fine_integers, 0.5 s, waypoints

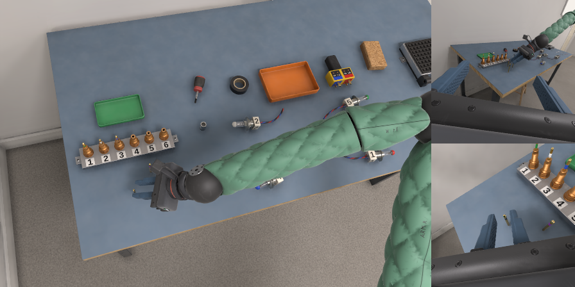R 745 -249 91, 65 39 -65, 51 -86 1, 24. L 754 178 245, 19 -98 -7, -98 -18 -6, 110. Camera 524 -106 998, 15 -38 -91, -79 -60 12
74481,-24924,9056,-25763,-7149,-11864,2383,75376,17790,24542,13802,-12086,13463,11000

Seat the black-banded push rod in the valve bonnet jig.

75902,-24244,6327,-25758,-7139,-11870,1983,75463,17742,24479,13799,-12087,13460,11000
